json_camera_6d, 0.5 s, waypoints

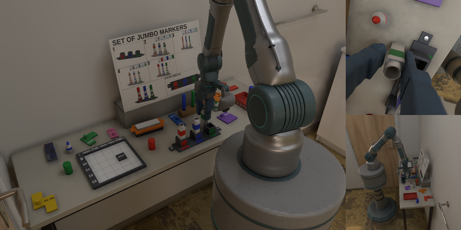R 142 5 1254, 2 82 57, 60 44 -66, 28. Base. Camera 784, -2 -82 -57
{"arm": {"position": [0.142, 0.005, 1.254], "rotation": [0.798, -0.357, 0.485, 0.602, 0.445, -0.664], "gripper": 0.028}, "base": [0.000, 0.000, 0.000]}

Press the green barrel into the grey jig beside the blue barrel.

{"arm": {"position": [0.142, -0.004, 1.247], "rotation": [0.804, -0.356, 0.476, 0.594, 0.452, -0.666], "gripper": 0.007}, "base": [0.000, 0.000, 0.000]}
